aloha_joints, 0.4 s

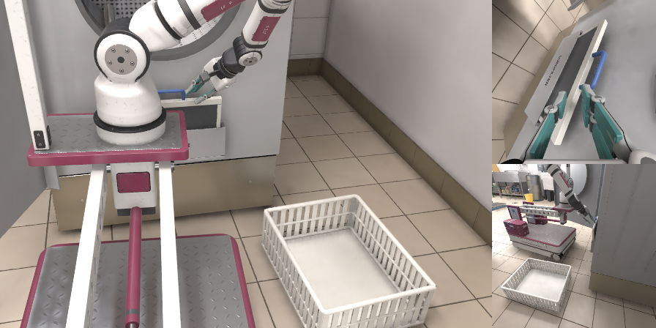R joints 96 55 46 131 13 21 -23, 685 -180 541, 45 53 -72, 58 44 68, 25. Torso joints 97. Camera -725 -76 1182, 83 -16 -53, -16 -99 5
[1.674, 0.961, 0.807, 2.293, 0.230, 0.367, -0.397, 0.21, 0.097]

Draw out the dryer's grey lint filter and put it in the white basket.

[1.660, 0.903, 0.824, 2.357, 0.344, 0.340, -0.271, 0.21, 0.097]
